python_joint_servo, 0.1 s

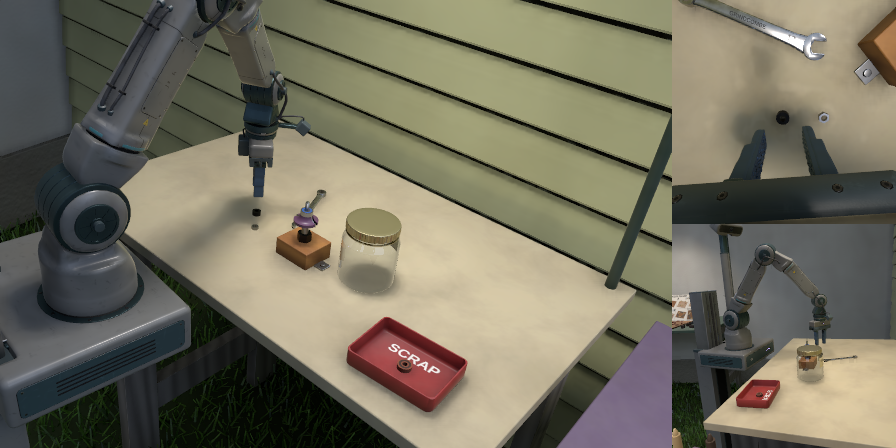R joints 5 29 26 115 -19 40 -113, 494 125 73, 0 0 -100, -57 -82 0, 38. Torso joints 587. Base. Camera -291 -865 763, 62 59 -52, 73 -67 11
arm.servo_j([0.091, 0.498, 0.456, 2.006, -0.326, 0.707, -1.969])
arm.gripper.move(0.038)
torso.move(0.587)
base.move(0.000, 0.000, 0.000)

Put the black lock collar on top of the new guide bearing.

arm.servo_j([0.044, 0.555, 0.404, 2.018, -0.354, 0.635, -1.943])
